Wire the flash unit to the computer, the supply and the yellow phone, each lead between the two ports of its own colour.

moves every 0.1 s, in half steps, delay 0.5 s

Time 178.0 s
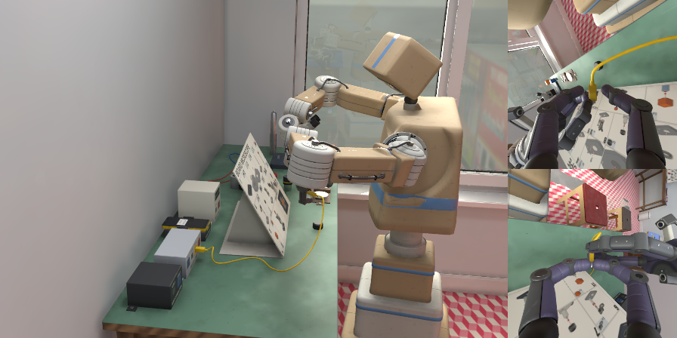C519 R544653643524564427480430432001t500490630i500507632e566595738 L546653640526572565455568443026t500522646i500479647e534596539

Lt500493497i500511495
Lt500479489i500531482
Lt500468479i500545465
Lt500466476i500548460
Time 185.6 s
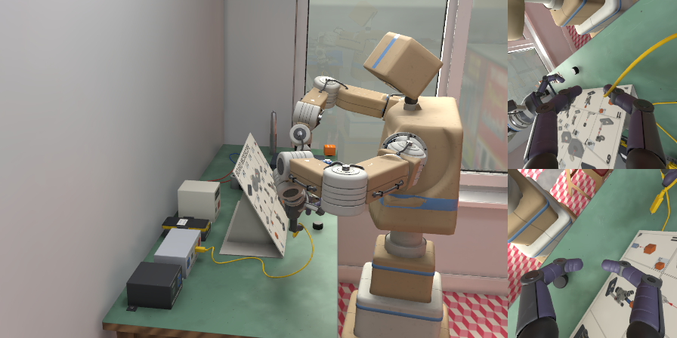C519 R546671651515590459409496458025t500479630i500521630e563593727 L538661613526572565455568442033t500525646i500476647e550604520

R503496501
hold
L503496501
hold
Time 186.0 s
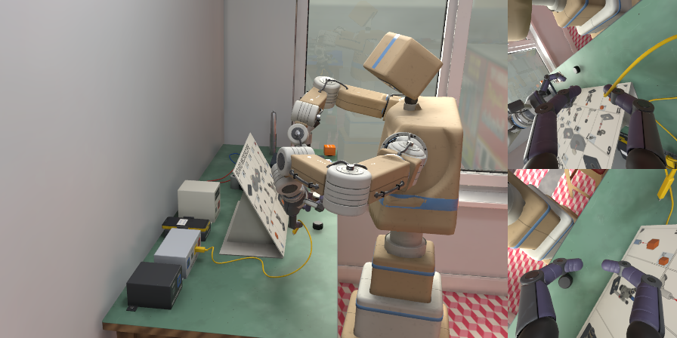C519 R546671651517590460407500462025t500479630i500521630e563593726 L537659612526572565455568442034t500525646i500475647e551603520

L503498503
L505504507
L506510513500502500500
L509518520500504500500
L510526528499506498500
L513532534499508498500e466502532
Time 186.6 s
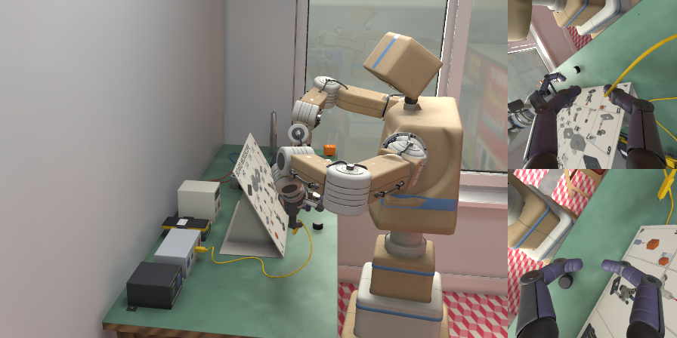C519 R546671651516590460407500462025t500479630i500521630e563593726 L537659612526572565455568442034t500525646i500475647e551603520

L512538538498508501500
L512538538498508501500
L514538537500506500500
L513540536500506500500
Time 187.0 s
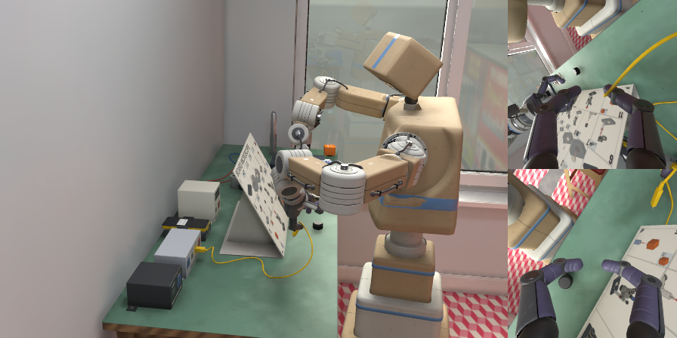C519 R546671651516590460407500462025t500479630i500521630e563593726 L538662615527572564454568443034t500525646i500475647e549603521

L515538530498506501500
L514534522496506500500
L514530511496504500500
L514526503496504502500
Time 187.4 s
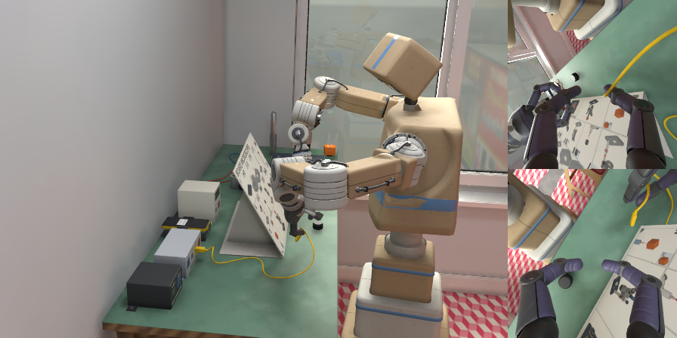C519 R546671651516590460407500462025t500479630i500521630e563593726 L541671622532572561451568446034t500525646i500475647e541605528

L515524495495502504500
R503498501 L514522492493502505500
L511520491490502507500
L507516490486502508500
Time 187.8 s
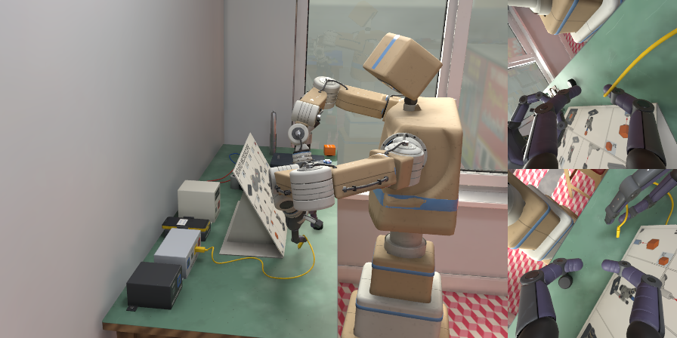C519 R546671651516590460407500462025t500479630i500521630e563593726 L543678627535573559449568447034t500525646i500475647e535608536

L502512490482502514500
L498508490478502519500
L495504489474500520500e475466544
L492500486471500524500e474462551
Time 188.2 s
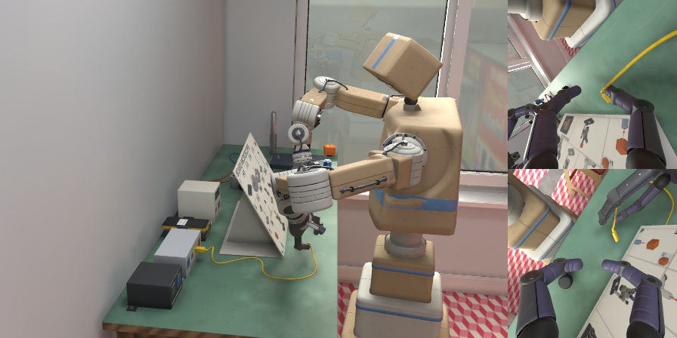C519 R546671651516590460407500462025t500479630i500521630e563593726 L545684627535575556447565446034t500525646i500475647e534610537

L488494483471498524500
L485488480474492520500
L481474476478488519500
L476462469481484517500
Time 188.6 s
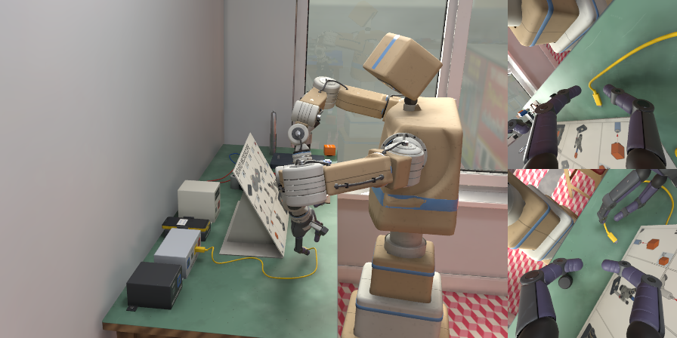C519 R546671651516590460407500462025t500479630i500521630e563594726 L545688624527586543440550438034t500525646i500475647e531609541

L472452462483482512500
L468444457488480507500
L464434453493478503500
L463430451496476502500
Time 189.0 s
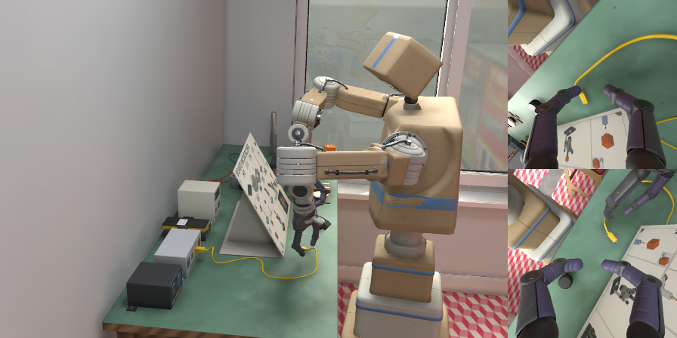C519 R546671651516590460407500462025t500479630i500521630e563593726 L541687619511596526436527428034t500525646i500475647e527601551

L465434454498478501500
L470442461498482501500e532474464
L477454473498486501500e524478476
L486468482500490500500e519482487
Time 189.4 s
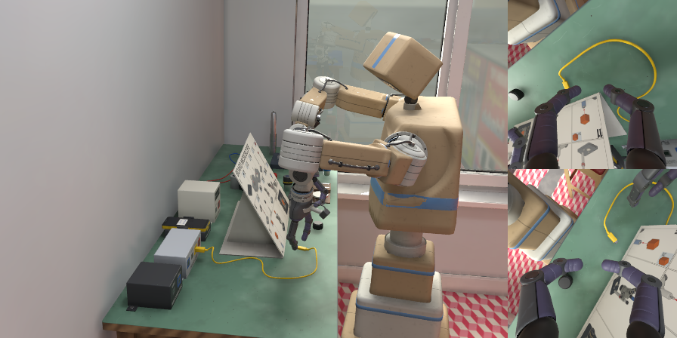C519 R546671651516590460407500462025t500479630i500521630e563593726 L534677610500598517445515418034t500525646i500475647e529592550

L493482490
hold
hold
hold
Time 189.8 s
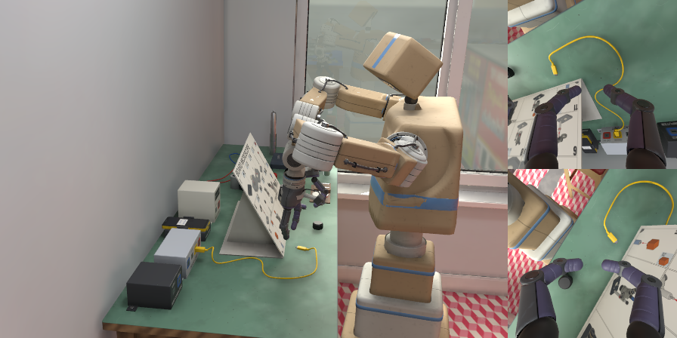C519 R546671651516590460407500462025t500479630i500521630e563593726 L527664601497599517458514410034t500525646i500475647e537585539

hold
hold
L503498501
hold
L503498503
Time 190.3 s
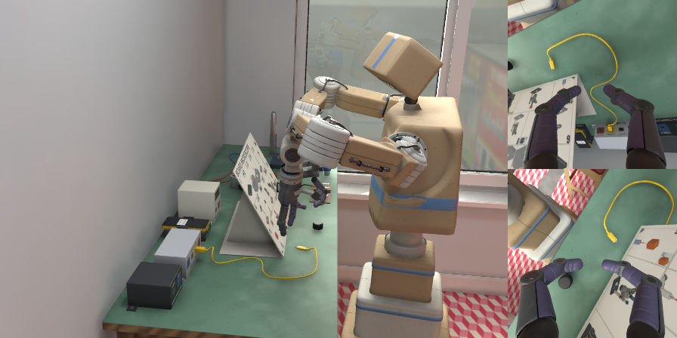C519 R546671651516590460407500462025t500479630i500521630e563593726 L525661599497599517461514409034t500525646i500475647e540583537

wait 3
Lt500507502i500493502
Lt500523504i500477503
Lt500536503i500461502
Lt500541498i500459498
Lt500527496i500470496
Lt500515496
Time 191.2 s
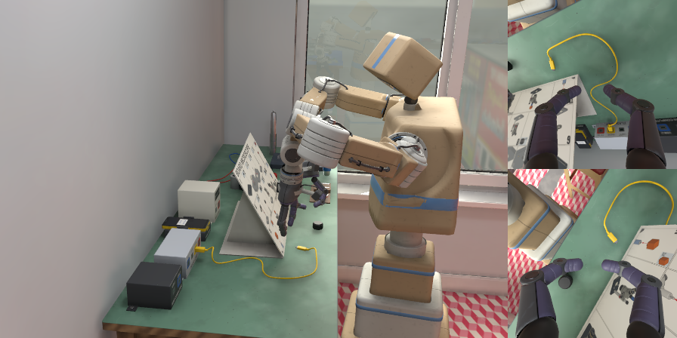C519 R546671651516590460407500462025t500479630i500521630e563593726 L525662599497599517461514409034t500525646i500475647e540583537

hold
hold
hold
R505494507503496501500 L503498503498500501500t500499500i500501500
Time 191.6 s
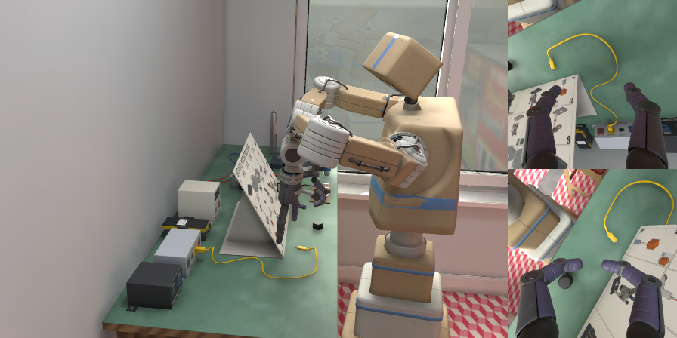C519 R546671651516590460407500462025t500479630i500521630e563593726 L525662599497599517461514409112t500565649i500436650e540583537

R506490513503492503500 L506500508497500499500t500496500i500504500
R507484521506484504500 L508504514497500499500t500490503i500515504
R511480530509478505500 L511506519497500499500t500497500i500503500
R513472540514470507500 L514508527495500498500t500497499i500502499
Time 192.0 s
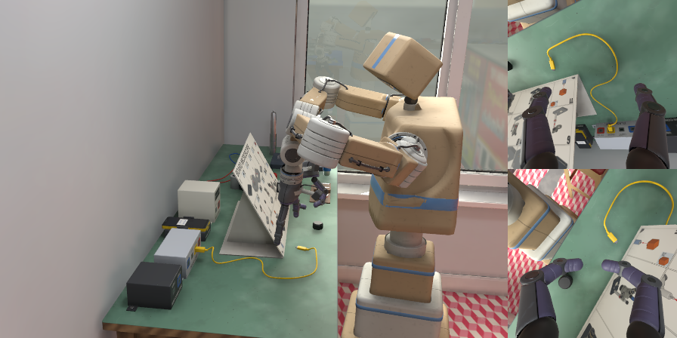C519 R546671651516590460407500462025t500479630i500521630e563593726 L525662599497599517461514409126t500574646i500426647e540583537

R518466551515460509500 L517510534495502498500t500494498i500504497
R519460559516454512500 L519512538495502498500t500491499i500508498
R523454567518448516500e531428495 L522516541495502498500t500490499i500510499
R524454570519446518500e538426501 L520516541494502496500t500492500i500511500
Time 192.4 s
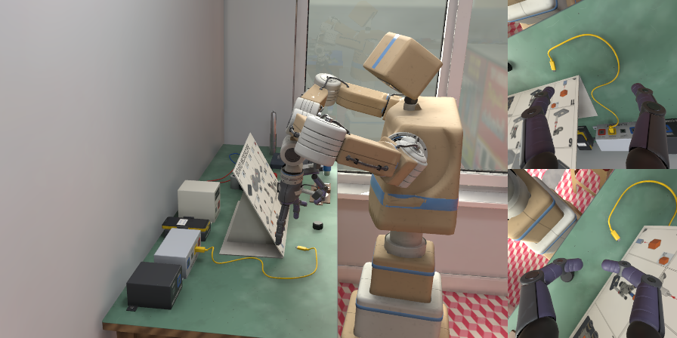C519 R547669654518592464411500455025t500479630i500521630e563591726 L526663601498599515461513409117t500568648i500434649e539583539

R524454570517446519500 L520514541494502496500t500494500i500510500
R523458567513450520500 L521514543492502497500t500495500i500513499
R520464555510458518500 L523516542493502499500t500494500i500512495
R517470545506466515500 L520516541495502498500t500493500i500513490
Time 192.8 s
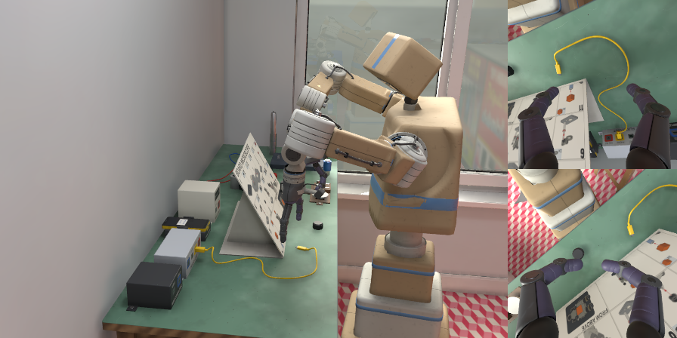C519 R550662666518596480428499430025t500479630i500521630e567580725 L529666608500599511460510409104t500561646i500440647e534581548

R513474536505472511500 L520516541494500496500t500492500i500514486
R509482525503482507500 L520516541494500496500t500492496i500511488e493502564
R507488516502488505500 L522516541495502498500t500492493i500508493
L517516534495502498500t500492490
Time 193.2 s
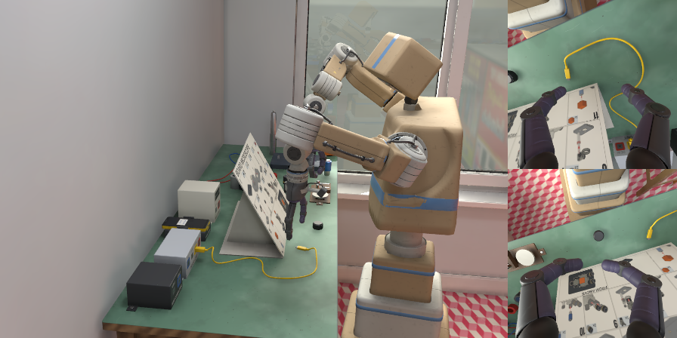C519 R554653680508600496459499409025t500479630i500521630e575566729 L533669617502600505459506409083t500553646i500453646e529581561

L515520530495500498500t500488487i500506499
R502498499 L513524525t500489491i500505500
L510526518497500499500t500492494i500505500
L507526512t500495498i500505500
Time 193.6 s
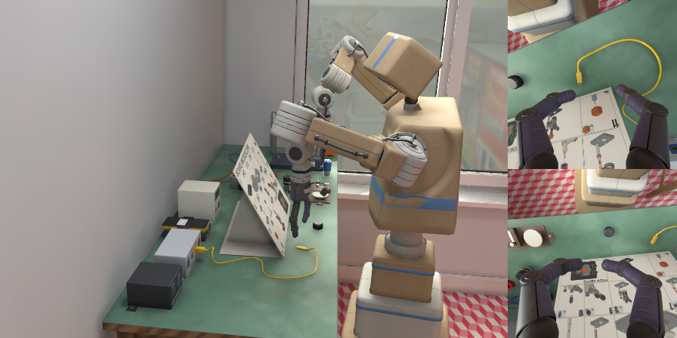C519 R556649687500600499476499403025t500479630i500521630e581561734 L537674625505600500459502409056t500543644i500470632e526582575

L505524507t500495499
L505522502t500495500
L502516499t500495499i500503499
L502510499t500491497i500510495
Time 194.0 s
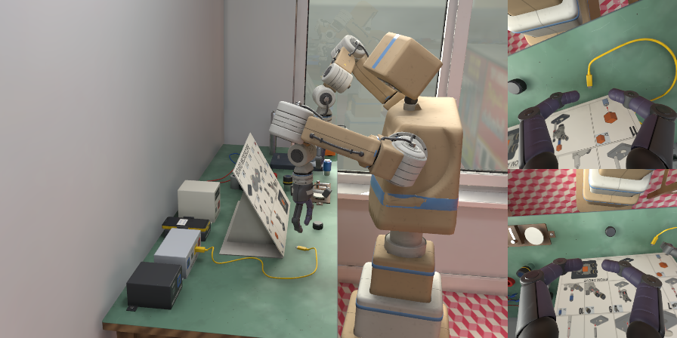C519 R556648688500600500477500403025t500479630i500521630e582560734 L540678631506600497458500409040t500531632i500474631e526585585

L502506499t500500499i500504499
Lt500495498i500510496
Lt500502502i500495503
hold
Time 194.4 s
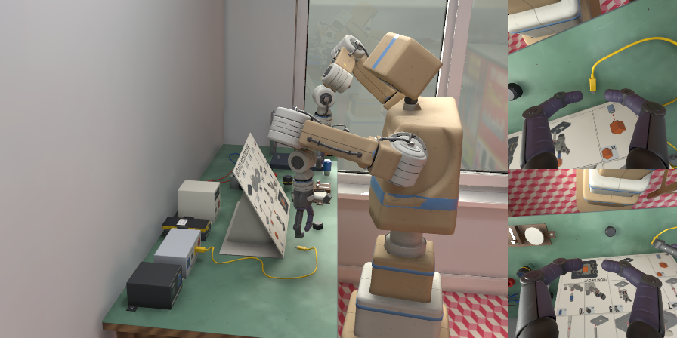C519 R556648688500600500477500403025t500479630i500521630e582560734 L541684633507600496458499409029t500525630i500479630e525589589

hold
Li500496501
hold
hold
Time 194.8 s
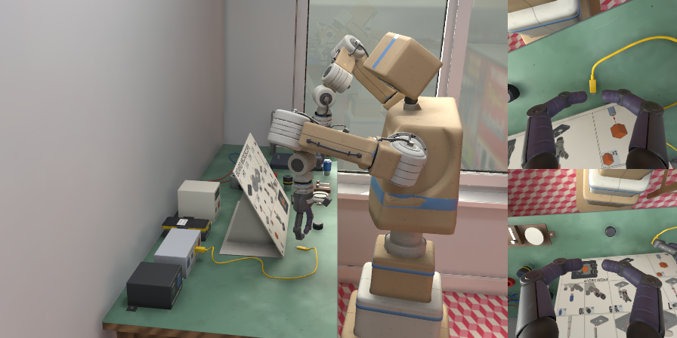C519 R556648688500600500477500403025t500479630i500521630e582560734 L541686633506600496458499409015t500519628i500487628e524591589

hold
hold
L502498499
L501498497
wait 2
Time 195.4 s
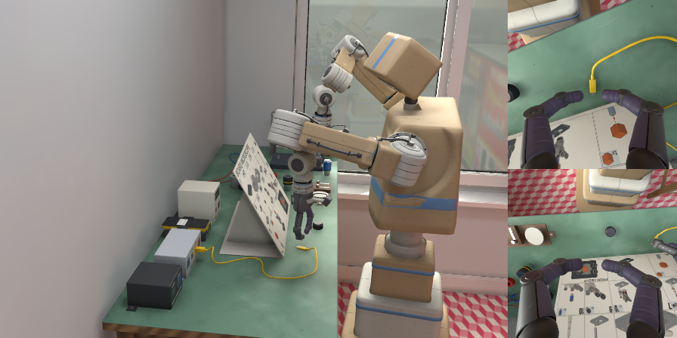C519 R556648688500600500477500403025t500479630i500521630e582560734 L541685633506600497458500409024t500521630i500480630e524591589

hold
L502504499
L502514499
L502526499
L502534499
L502534499501502502500
L502532499
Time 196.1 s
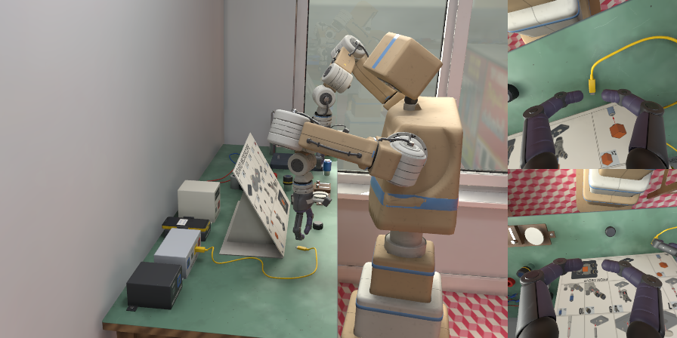C519 R556648688500600500477500403025t500479630i500521630e582560734 L541686632506600497458500409024t500521630i500480630e524591589

L502524499
L502512499
L502504499
hold
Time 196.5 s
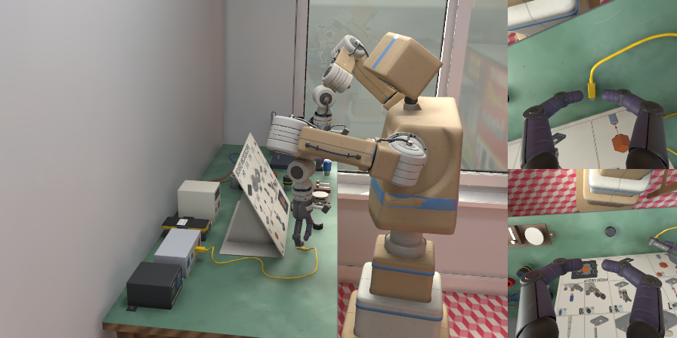C519 R556648688500600500477500403025t500479630i500521630e582560734 L540692632506600496458499409024t500521630i500480630e524595590

hold
hold
hold
L502500499
